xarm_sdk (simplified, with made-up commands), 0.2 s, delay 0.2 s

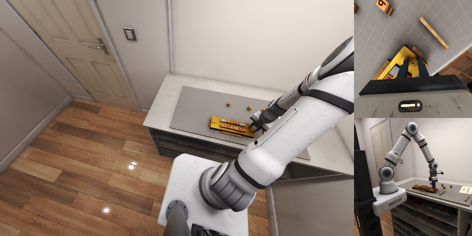R 444 -208 908, 0 0 -100, -69 -73 0, 25. Base. Camera -9 167 1574, 52 14 -84, 26 -97 0
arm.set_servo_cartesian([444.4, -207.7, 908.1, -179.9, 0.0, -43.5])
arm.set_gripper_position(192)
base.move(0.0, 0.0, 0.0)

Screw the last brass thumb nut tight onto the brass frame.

arm.set_servo_cartesian([444.3, -206.7, 906.8, -179.8, -0.1, -95.7])
arm.set_gripper_position(3)
